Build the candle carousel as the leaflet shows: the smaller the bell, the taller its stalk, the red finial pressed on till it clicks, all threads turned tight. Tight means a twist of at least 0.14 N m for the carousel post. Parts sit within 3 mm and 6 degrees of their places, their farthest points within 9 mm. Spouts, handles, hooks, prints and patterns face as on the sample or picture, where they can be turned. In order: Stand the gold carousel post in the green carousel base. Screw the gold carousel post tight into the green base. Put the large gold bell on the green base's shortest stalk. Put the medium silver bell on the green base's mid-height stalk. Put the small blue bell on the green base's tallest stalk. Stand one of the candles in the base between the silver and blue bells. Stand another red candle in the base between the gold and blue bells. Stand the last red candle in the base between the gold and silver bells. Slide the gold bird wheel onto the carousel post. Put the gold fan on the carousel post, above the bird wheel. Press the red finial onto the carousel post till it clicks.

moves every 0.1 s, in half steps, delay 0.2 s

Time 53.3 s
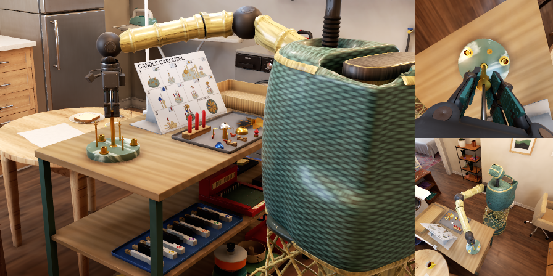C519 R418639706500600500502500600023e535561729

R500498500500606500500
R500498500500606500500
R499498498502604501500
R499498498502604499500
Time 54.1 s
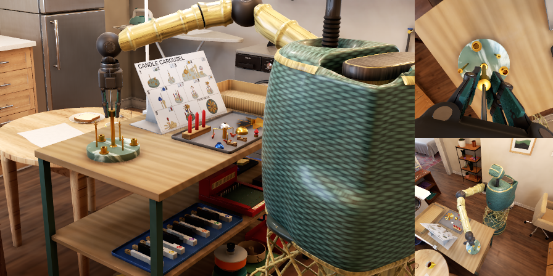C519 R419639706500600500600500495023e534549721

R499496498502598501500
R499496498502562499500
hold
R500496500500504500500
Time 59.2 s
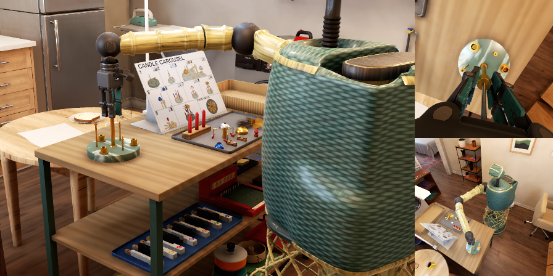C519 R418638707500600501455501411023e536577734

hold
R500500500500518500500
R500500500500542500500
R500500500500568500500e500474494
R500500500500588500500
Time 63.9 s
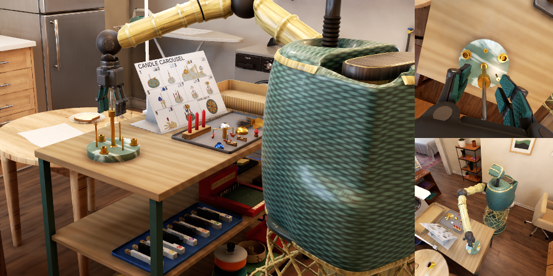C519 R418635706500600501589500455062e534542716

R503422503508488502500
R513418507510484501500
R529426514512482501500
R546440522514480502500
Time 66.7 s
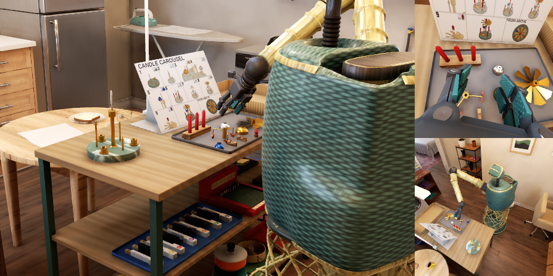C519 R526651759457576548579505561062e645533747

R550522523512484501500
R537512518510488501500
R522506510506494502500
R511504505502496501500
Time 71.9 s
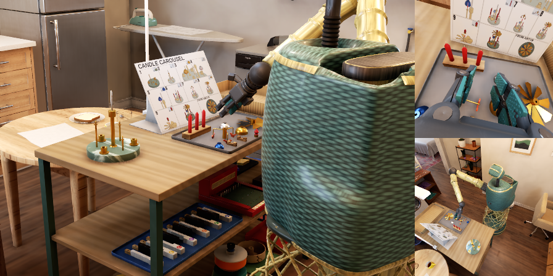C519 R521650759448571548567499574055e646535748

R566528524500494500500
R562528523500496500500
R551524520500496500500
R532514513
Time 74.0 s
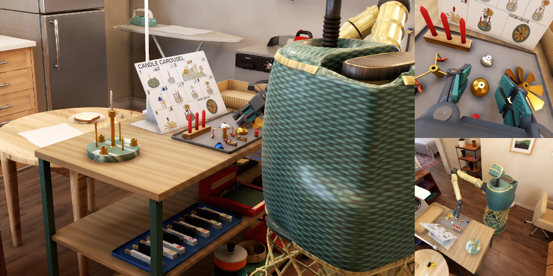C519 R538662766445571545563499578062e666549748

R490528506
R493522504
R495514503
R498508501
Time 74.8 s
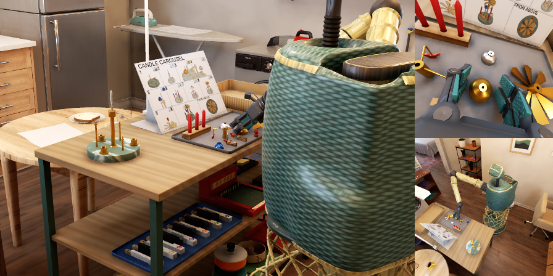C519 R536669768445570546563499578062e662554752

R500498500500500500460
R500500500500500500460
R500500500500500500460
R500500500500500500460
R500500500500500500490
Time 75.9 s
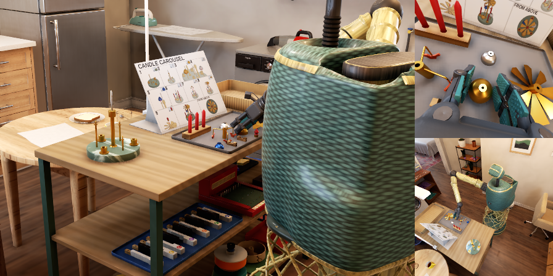C519 R536669769445570545563500578048e662554752

R499496498
R499492498
R497480497
R491468494
R479454486
R465446476
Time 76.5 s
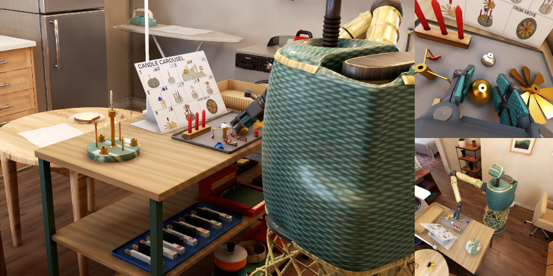C519 R535665768445570545563500578048e662551751

R449440466
R437438456500498500500
R428440452
R425446449500498500500
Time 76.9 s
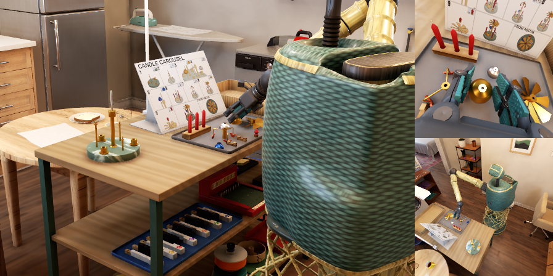C519 R525652761445570545563499578048e652540749

R419456448500496500500e409446484
R417464445
R416470443500498500500
R414476442500498500500
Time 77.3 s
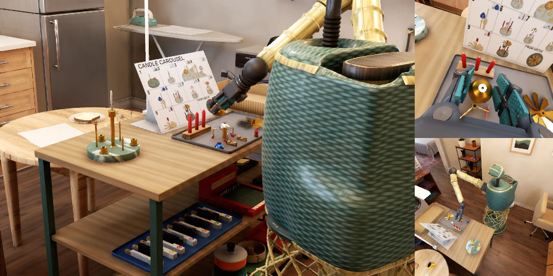C519 R507643750444570544561499579048e632528745

R414482442
R412480442500498500500
R412480442500496500500
R413480440e407480469
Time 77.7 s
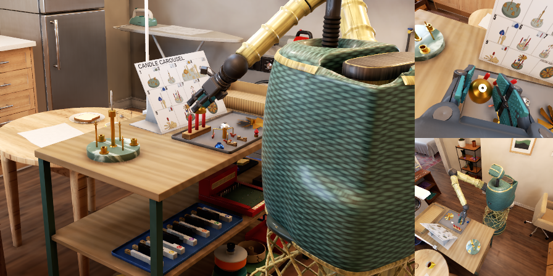C519 R488638737444571543561499579048e610522742

R414482440e408482465
R412484442499498502500e410486464
R412490442499496502500e410494466
R416500443e411502468
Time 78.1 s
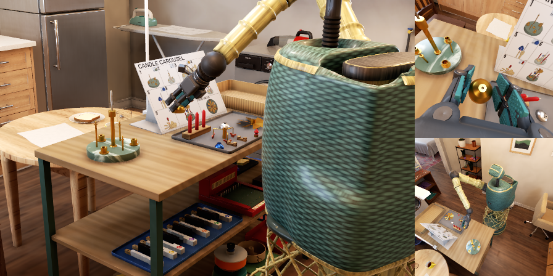C519 R469634724443571543559499580048e589518734

R414512442e407514469
R414520442500498500500e407522469
R416524443500496500500e409526468
R419524446e415528469
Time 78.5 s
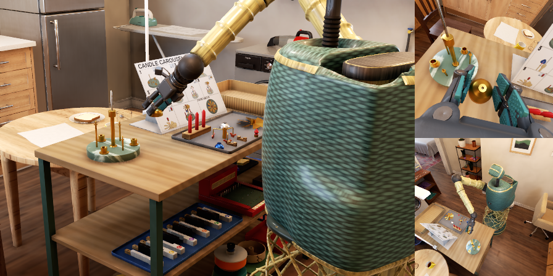C519 R450637712443571542558499581048e568520727

R426524450501498502500e423528469
R435522456501498502500e433526472
R448518463e448522476
R461510475500498500500e465516483
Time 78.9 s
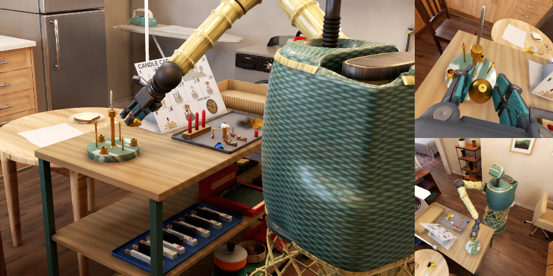C519 R433642700442570541557499582048e551526720

R479506486e482510491
R489502493e491504496
R497500497e498502499
Re499500502
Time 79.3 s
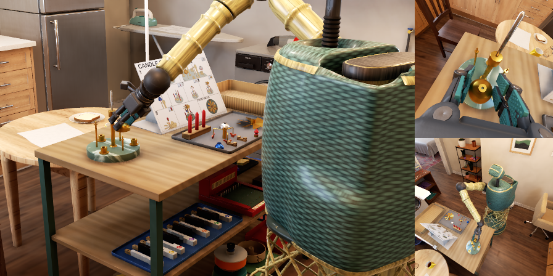C519 R427644697442570540556499583048e545528717

hold
hold
hold
hold
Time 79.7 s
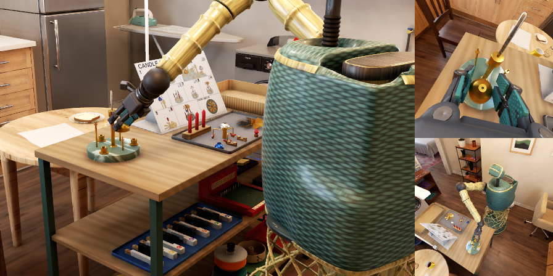C519 R427644696442570540556499583048e545529717

hold
R501500502
hold
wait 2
R501502498
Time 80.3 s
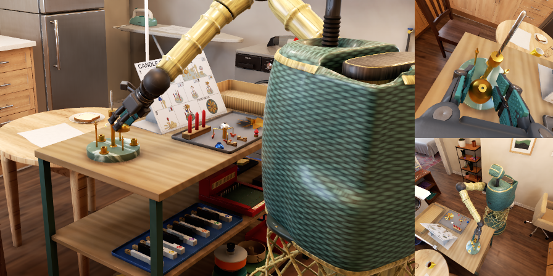C519 R427644697442570540556499583048e545529717

R501506498498500501500
R498514499
R498522499498500501500
R500530500
R502534501
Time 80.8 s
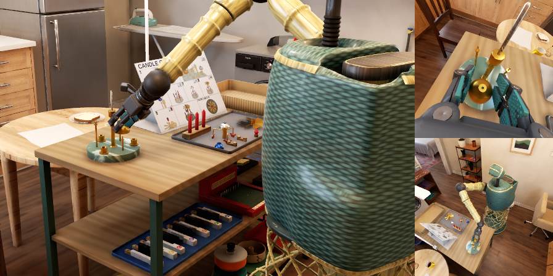C519 R427647697441571539556501583048e544531719

R500532500
R500530500
R501526498
R501520498
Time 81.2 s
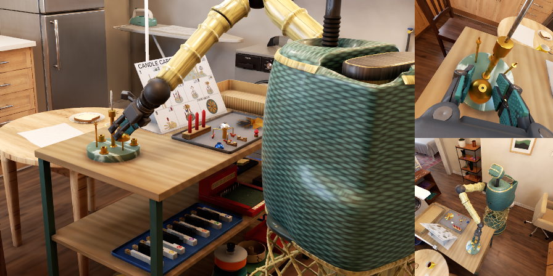C519 R427655697441571539556501583048e542536720

R500514500
R500508500
hold
hold
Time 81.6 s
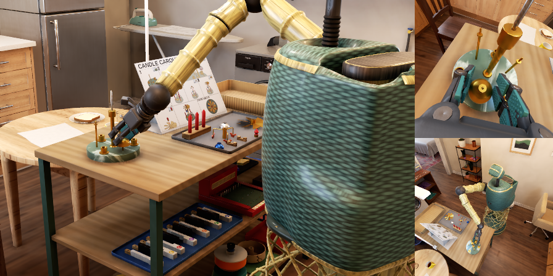C519 R427658697441570539556501583048e541539721

R501502498500500500515
hold
hold
hold
hold
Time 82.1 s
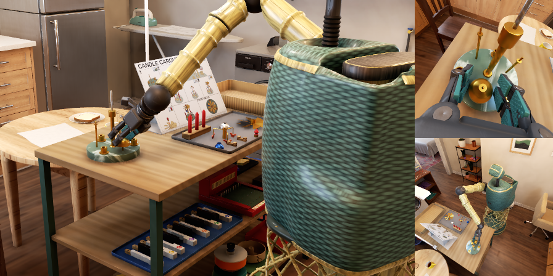C519 R427658697441570539556501583063e540539721

hold
R502498499
R505494497
R511486497e510482494
R518478496
R530470504
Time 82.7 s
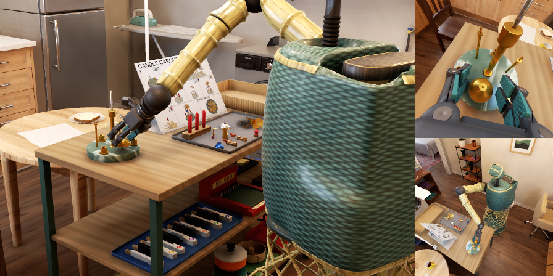C519 R428657696441570539556501583063e541537721

R541460517500502500500
R553454535500506500500
R560450547500508500500
R564454556500508500500
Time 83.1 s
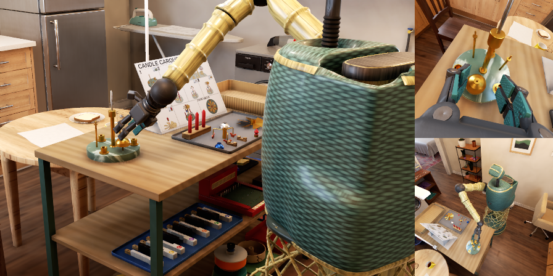C519 R435650699441570540557501582063e551530723

R565460561500508500500e577460520
R568468565501508498500
R569478566502508499500
R573486569502508501500
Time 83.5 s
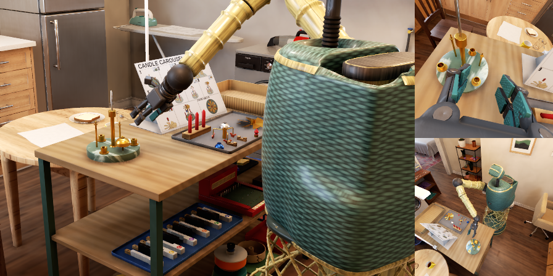C519 R450640711443570543562502579063e568522728

R576494574500508500500
R574496573500508500500
R575498569502508499500
R575498569502508499500e577496520
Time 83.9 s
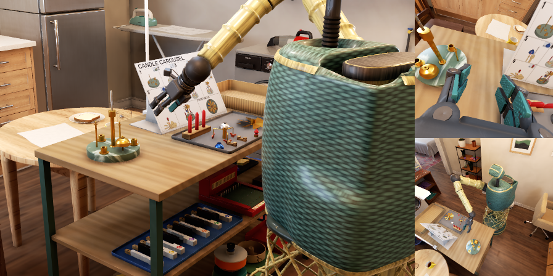C519 R466638727446570547566501575063e586521735

R574496571502508501500e578496517
R572498571502508501500e580502519
R573504569500508500500
R571512568500508500500
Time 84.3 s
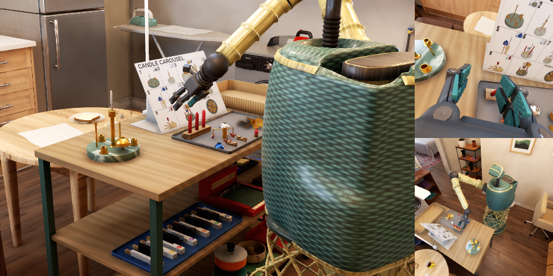C519 R482637742448569551570500571063e604521740

R571520566502508499500
R571530566502510499500
R568536563502510501500
R564538562500508500500
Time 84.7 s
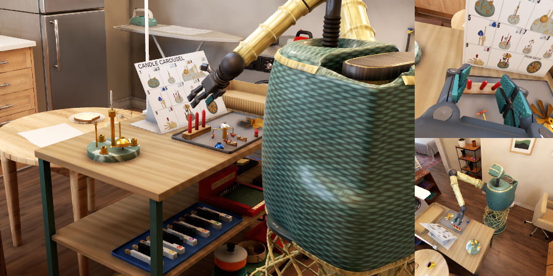C519 R498640757451568554574500567063e621526745

R563536560500508500500e554530514
R560530553502508501500
R552524545502508499500
R542518538
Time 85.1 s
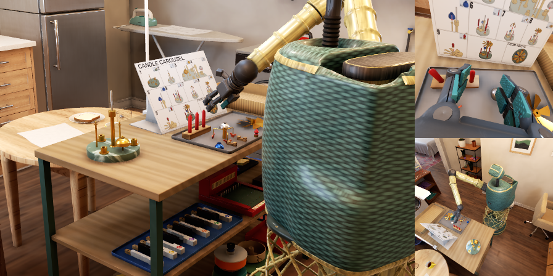C519 R513648771454568557578500562063e634534749

R532514529500504500500
R519506515
R509502506500502500500
hold
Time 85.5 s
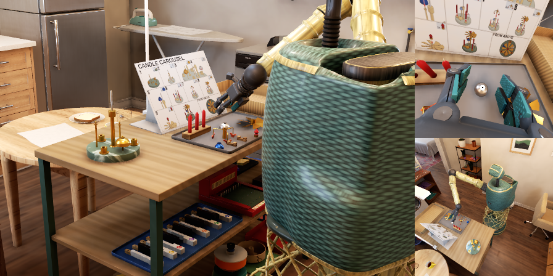C519 R522652779456568559580500559063e641538750

hold
hold
hold
R498504501500500500465
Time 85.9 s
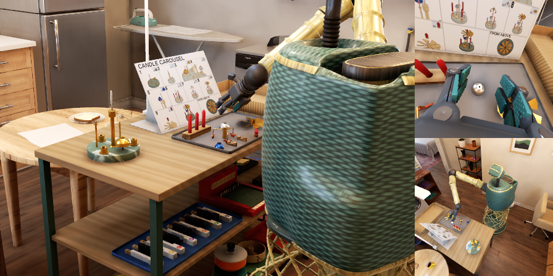C519 R522652779457568559581500559063e641538750

R497510503
R494520507
R494528509
R491532510
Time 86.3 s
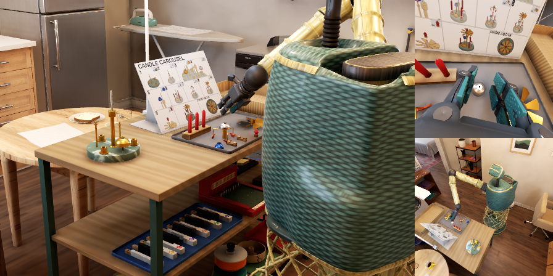C519 R521655780457568559581500559028e640539751

R492530508
R494526507502500501500
R494522507
R497516505
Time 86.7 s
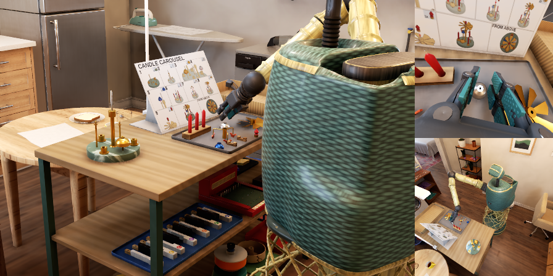C519 R520661782457568560581500559028e637544754

R497508503
hold
hold
hold
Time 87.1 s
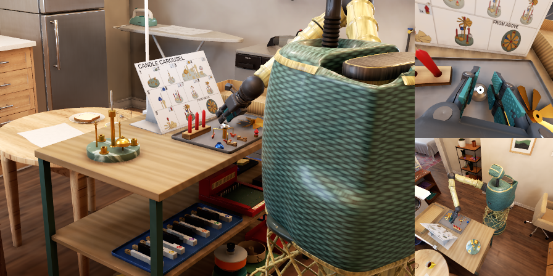C519 R519664783457567560581500559028e636546755

R500500500
R500500500500500500472
hold
hold
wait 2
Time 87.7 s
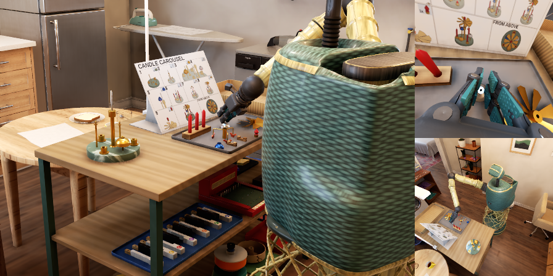C519 R519664783457567560581500559014e636546755

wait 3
R499498498
R499492498
R499482496
R498472491e497472487
R494460478500498500500e496462482
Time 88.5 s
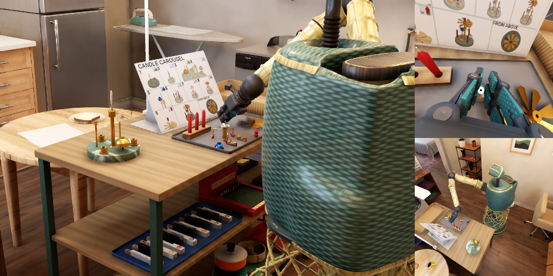C519 R519662783457567560581500559014e636545755

R485450463501496498500e497460481
R477446444501492498500e493458480
R471448428500490500500e485456477
R462450424500490500500
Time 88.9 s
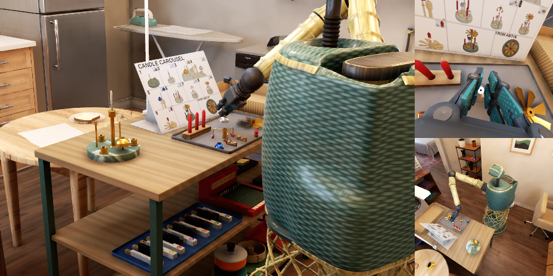C519 R516652775455568558579499562014e635537751

R453454426500490500500
R439458432500488500500
R428462437500488500500
R418466441498488499500
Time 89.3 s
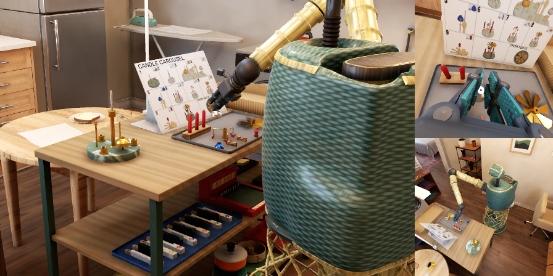C519 R506642759451567555574499568014e627528746

R416468443498488499500e428468475
R415468445499488502500e427470472
R415466445499488502500
R415468446500488500500
